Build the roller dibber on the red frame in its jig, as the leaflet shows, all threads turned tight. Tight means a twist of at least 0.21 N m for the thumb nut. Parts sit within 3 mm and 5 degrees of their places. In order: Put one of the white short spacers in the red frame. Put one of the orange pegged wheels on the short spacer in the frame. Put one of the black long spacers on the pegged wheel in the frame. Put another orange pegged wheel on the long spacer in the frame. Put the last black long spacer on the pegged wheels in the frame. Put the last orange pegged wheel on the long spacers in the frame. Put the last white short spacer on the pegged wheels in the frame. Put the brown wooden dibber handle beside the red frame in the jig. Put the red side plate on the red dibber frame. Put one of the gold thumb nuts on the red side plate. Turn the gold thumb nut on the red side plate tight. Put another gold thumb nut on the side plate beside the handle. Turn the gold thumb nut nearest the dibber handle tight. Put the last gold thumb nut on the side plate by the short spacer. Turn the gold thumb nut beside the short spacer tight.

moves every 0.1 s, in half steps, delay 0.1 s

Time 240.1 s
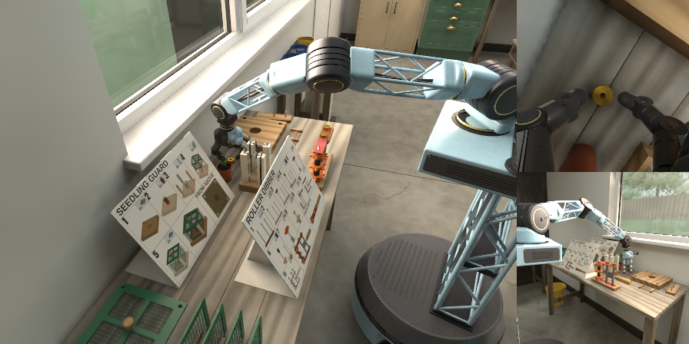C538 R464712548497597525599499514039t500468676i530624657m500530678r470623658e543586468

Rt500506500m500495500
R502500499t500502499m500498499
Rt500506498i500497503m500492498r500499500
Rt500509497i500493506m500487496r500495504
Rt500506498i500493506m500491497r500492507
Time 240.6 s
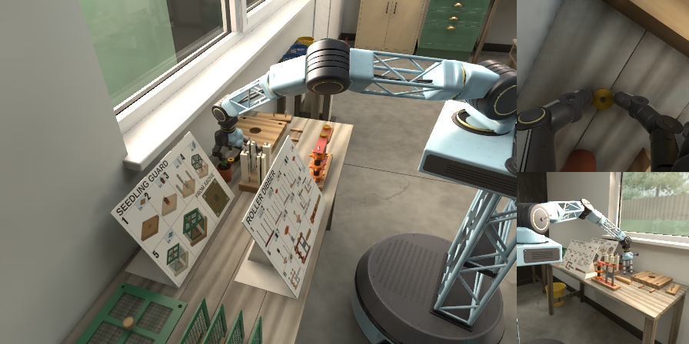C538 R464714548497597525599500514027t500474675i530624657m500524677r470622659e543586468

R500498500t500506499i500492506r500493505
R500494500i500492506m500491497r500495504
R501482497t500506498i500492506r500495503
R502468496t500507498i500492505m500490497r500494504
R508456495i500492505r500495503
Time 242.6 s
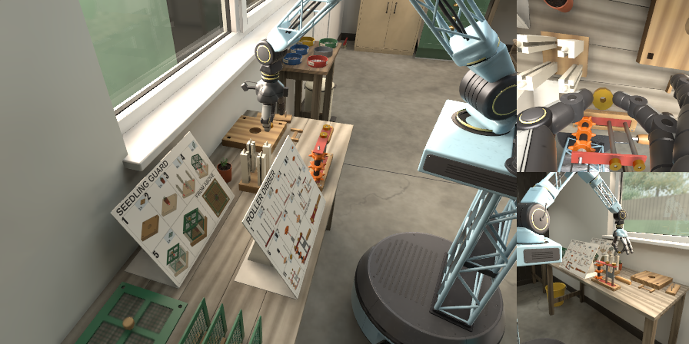C538 R508662532497600505517496598025t500475675i530595676m500523678r470595677e581518477

R577468472487412499500
R574472471487414501500t500510497m500486495
R572478471485416503500
R569482475486418504500
R568486476487420506500
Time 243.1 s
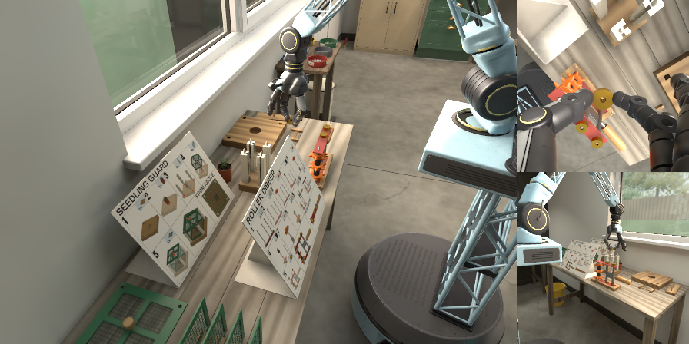C538 R528654524498600492441505580024t500476675i530595676m500523677r470595676e601503490

R566492474487422509500
R565500475488424510500
R560508476487428513500
R549520480489442509500
R536532486493458507500t500508498m500487496
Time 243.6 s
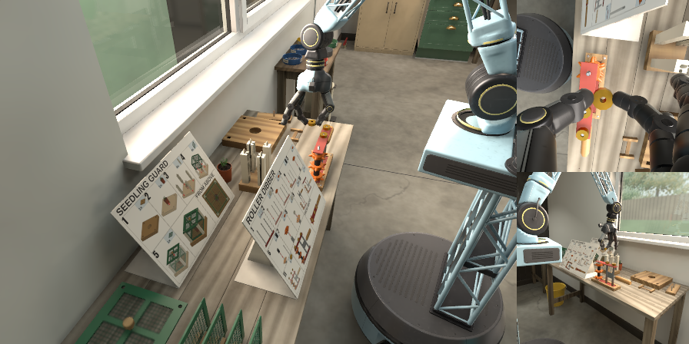C538 R545653517499598480402503521024t500476675i530595676m500523677r470595676e615498499

R521544491495476503500e480514520
R508548497497492502500e469518518
R502534499
R501514502500500500500t500507497m500489496
Rt500507498m500489497
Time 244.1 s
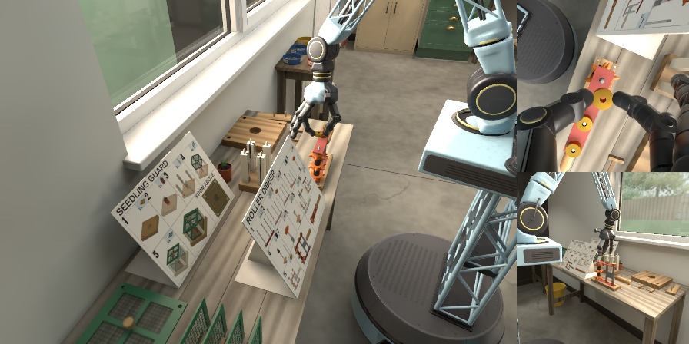C538 R550663515500597476400500500024t500475676i530595676m500523677r470595676e611501504

Rm500490497
Rm500489497
R501508490
R499520477t500506498m500490497
R498528475m500491497
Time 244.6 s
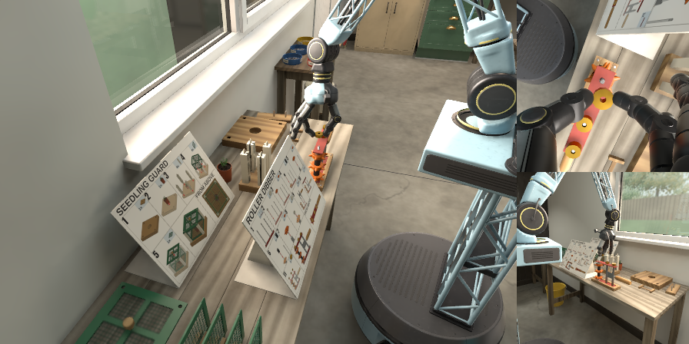C538 R551664515500597476400500500024t500475676i530595676m500523678r470595676e610501504

R499526484t500505498
R501522494m500492497
R502520499i500500499r500501500
R500514500m500491497
Rt500507498m500488496
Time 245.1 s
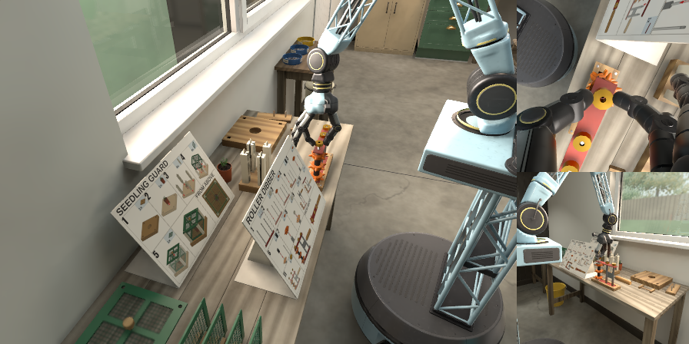C538 R551671511500597476400500500025t500475676i530595676m500523678r470595676e605504505

Rt500509497m500486495r500499500
hold
Ri500500501
hold
R500502500
R500506500i500499500m500488496
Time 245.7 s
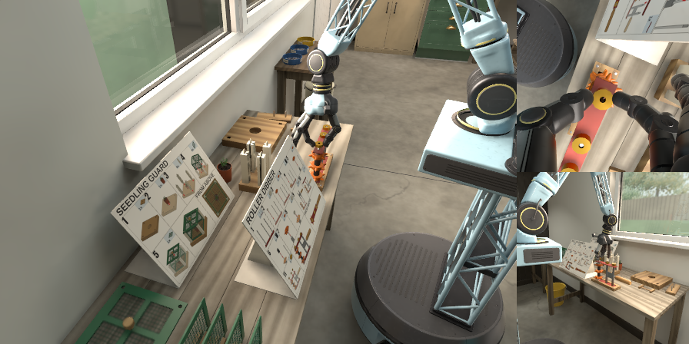C538 R550671511500597476400500500024t500475675i530596676m500522677r470594676e605504506

R500506500t500504499m500494498
R500504500t500499500i500501500m500500501
Rm500501500
hold
R500500500t500499500m500501500
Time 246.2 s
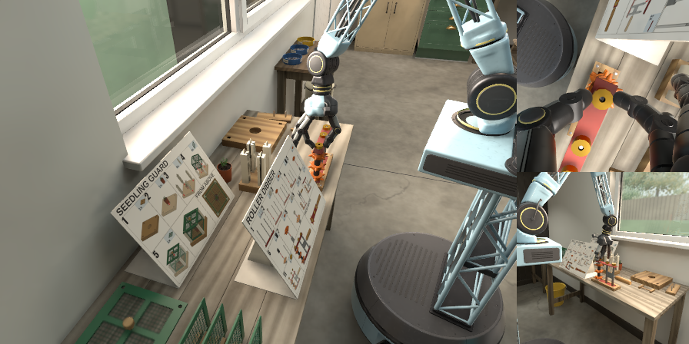C538 R550672511500597476400500500027t500473676i530596676m500524678r470595676e604505506

Rt500499500m500502500
Rt500497500m500503500
hold
Ri500502499r500502499
R502500499512500500500i500513492m500501500r500515492e503494482
R501498497528500499500t500499500i500520488m500501500r500517491e504486455
R498496494533500500500i500520487m500501500r500516490e502486437
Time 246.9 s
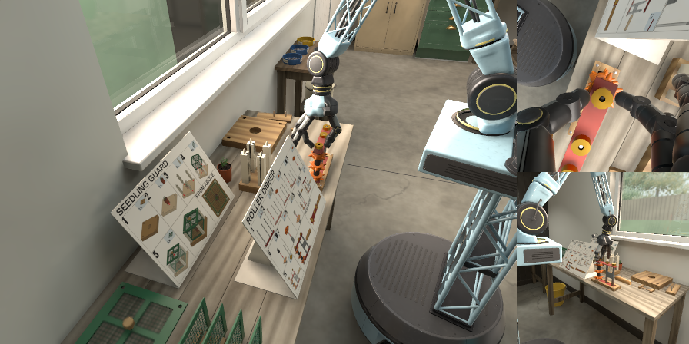C538 R551673511500598479400500500033t500470676i530600674m500527678r470599674e604504505

R497498495531500499500t500501500i500517487m500500501r500518487e497490436
R498500497521500499500t500505500m500496500
R499500498m500495500
Rt500502499i500501499m500496499r500502498
Rt500502499i500495504m500496499r500497503
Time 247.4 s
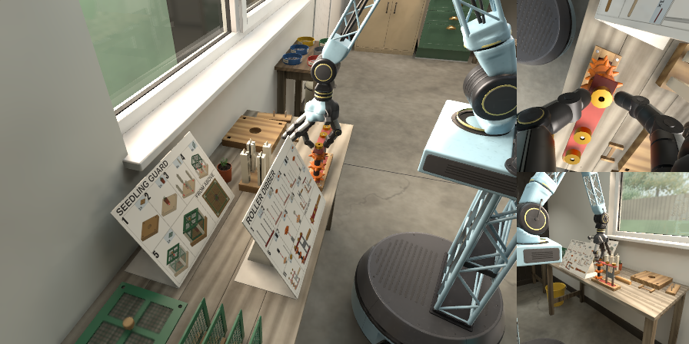C538 R550672510500600499400500500029t500472676i530624658m500525678r470624658e604502493

Rt500504499i500493506m500496499r500494505
Ri500493506r500493506
R500500500i500493505
R500502500501524502500i500494504r500496503
R500504500501558502500i500495503
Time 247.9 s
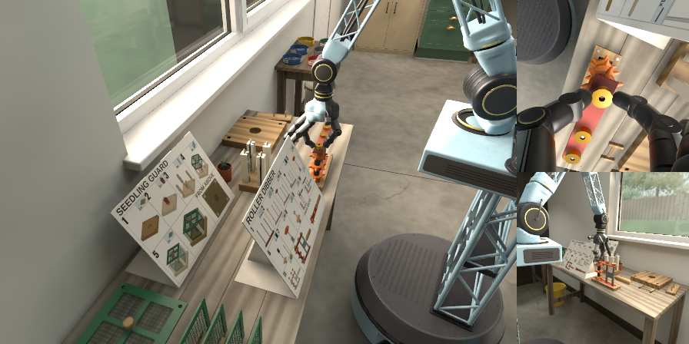C538 R550672511500600500400500500026t500473676i530616664m500523678r470617663e604502493

R500502500500586500500
R498502501499600498500r500497502
R498502501500606500500
R500502500500608500500
R502502499500608500500i500499501r500497501
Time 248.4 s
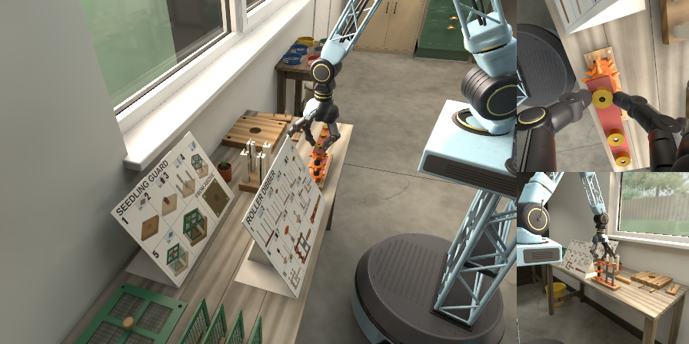C538 R550673511500600500421500562026t500474676i530611667m500523678r470614666e602503485

R500502500500608500500
R500502500500606500500
R500502500500606500500
R500502500500606500500
R500502500499604498500
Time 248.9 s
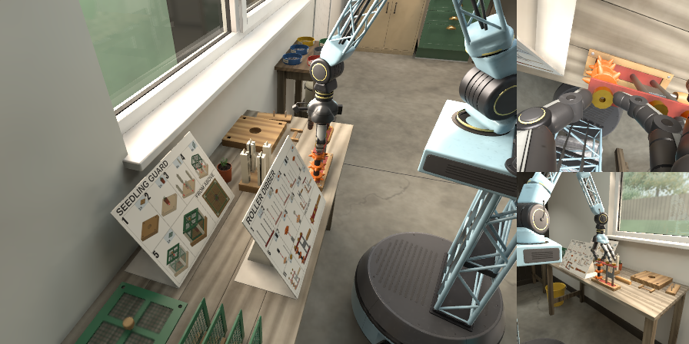C538 R550673511499600500520500598026t500474676i530610668m500523678r470610667e598505473

R500502500499602498500
R500502500502602499500
R499502498502602499500
R500502500500602500500e479524442
R500504500500600500500
